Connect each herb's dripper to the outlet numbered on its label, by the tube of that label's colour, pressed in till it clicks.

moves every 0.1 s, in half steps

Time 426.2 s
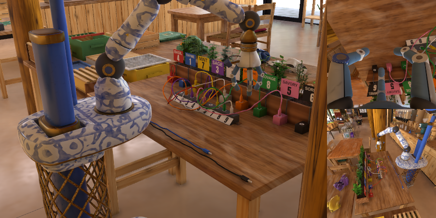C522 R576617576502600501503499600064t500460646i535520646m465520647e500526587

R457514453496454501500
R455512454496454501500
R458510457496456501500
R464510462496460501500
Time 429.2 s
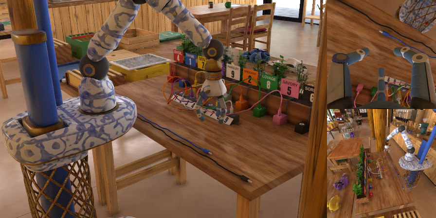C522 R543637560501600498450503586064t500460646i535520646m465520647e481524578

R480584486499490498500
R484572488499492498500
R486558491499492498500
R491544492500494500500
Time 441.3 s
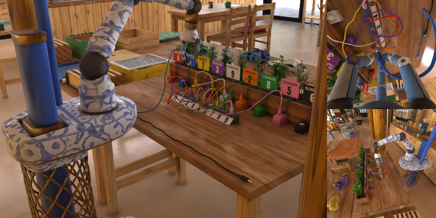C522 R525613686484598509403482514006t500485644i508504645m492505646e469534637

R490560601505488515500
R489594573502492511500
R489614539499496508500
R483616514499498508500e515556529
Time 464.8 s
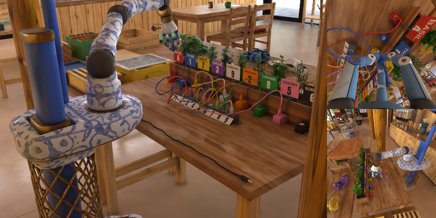C522 R513611742520597514579476557006t500487644i509505645m491505645e448557669

B519500500
B509500500
hold
hold
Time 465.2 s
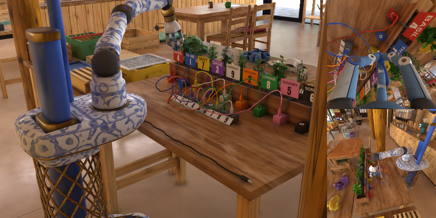C522 R516611744520597514579476557006t500487644i509505645m491505645e453557672

hold
R500500500
hold
hold
hold
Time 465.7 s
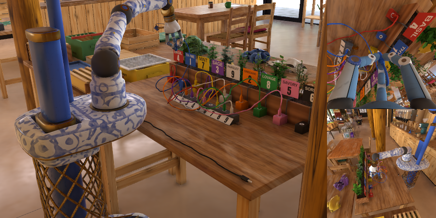C522 R516611744520597514579476557006t500487644i509505645m491505645e452557671

R504520502
R510542505
R514564509
R515578511502500499500
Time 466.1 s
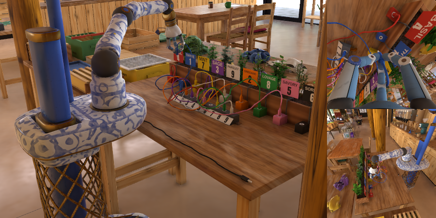C522 R517619745520597514579476557006t500487644i509505645m491505645e453561673

R519592513
R522596513
R522592516502500496500
R519578516505500493500e506548513
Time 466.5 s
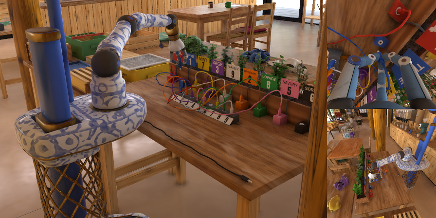C522 R522639748521597514578474556006t500487644i509505645m491505645e457571676

R516560515505500493500e506544510
R513542515505500496500
R508522509
R503508500502500499500
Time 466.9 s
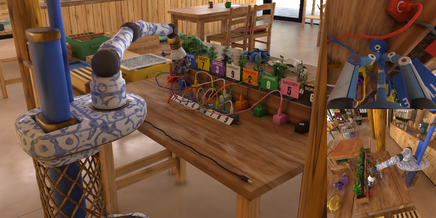C522 R525649751524596517578471556006t500487644i509505645m491505645e459578677

R500498500
hold
hold
R498504501502500499500
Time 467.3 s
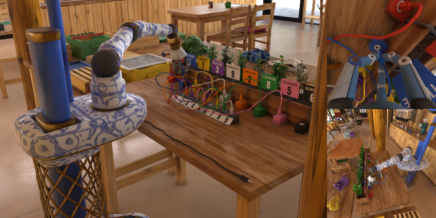C522 R525649751525595517578470556006t500487644i509505645m491505645e458578677

R496508501
R496512501
R498514501
R502512499
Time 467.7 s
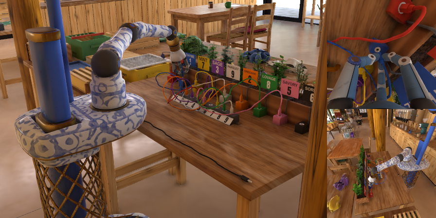C522 R524651751525595518577469556006t500487644i509505645m491505645e458579677

R503510497
R503508500
R503508500
R502508499
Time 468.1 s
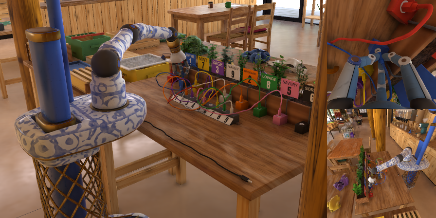C522 R524653751525595518577469556006t500487644i509505645m491505645e458580677

R502508499
R500510500
R500512500
hold
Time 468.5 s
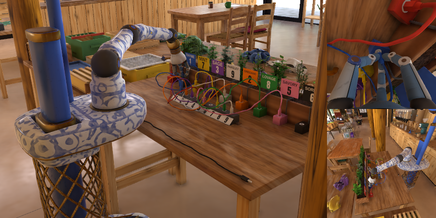C522 R525654751525595518577469555006t500487644i509505645m491505645e458581677

hold
hold
hold
R499508498
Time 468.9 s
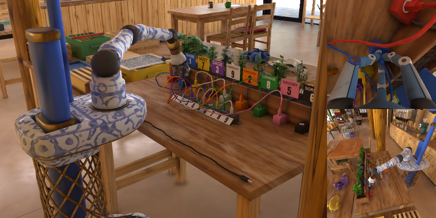C522 R525655751525595518577469555006t500487644i509505645m491505645e458581677

R500514497
R499518498
R499522498
R499526498
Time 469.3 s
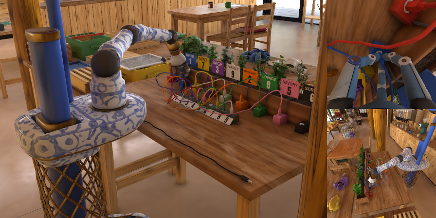C522 R524656751526595518577468555006t500488644i509505645m491506645e458581678

R499528498
R499528498
R497528497
hold
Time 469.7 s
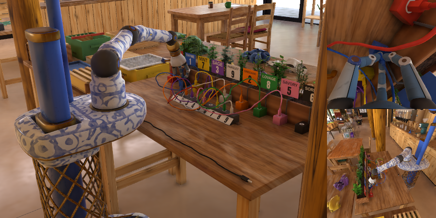C522 R524657751526595519577468555006t500488643i509506645m491507645e458582678

R499528498
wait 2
R499518498
R502508499
R502500499
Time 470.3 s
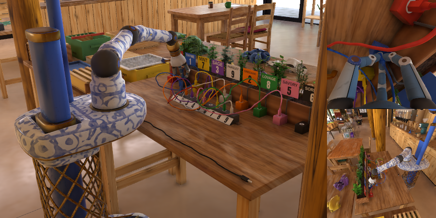C522 R524657751526595518577468555006t500489643i509506645m492507645e458582678

R503494500
R500492500
hold
hold
Rt500516491i478488484m522487484
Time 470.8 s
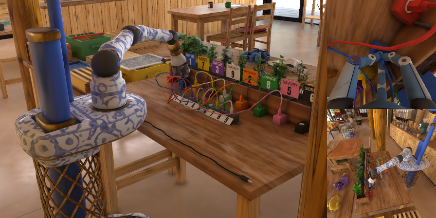C522 R525657751525595517577470556006t500488644i509505645m491506645e459582678

Rt500501500i499500500m501500500
Rt500499500i501500500m499500500
Rt500499499i501501499m499501499
Rt500499499i501501499m499501499
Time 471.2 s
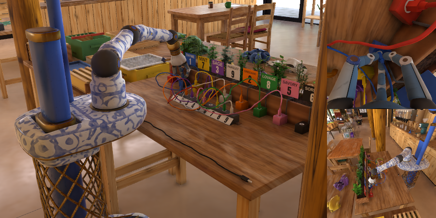C522 R525656751525595518577469556012t500485644i511506646m489507646e459581677

Rt500499499i501501499m499501499
Rt500490501i510506500m490506500
Rt500483502i515509501m485509501
Rt500479502i518511501m481510501
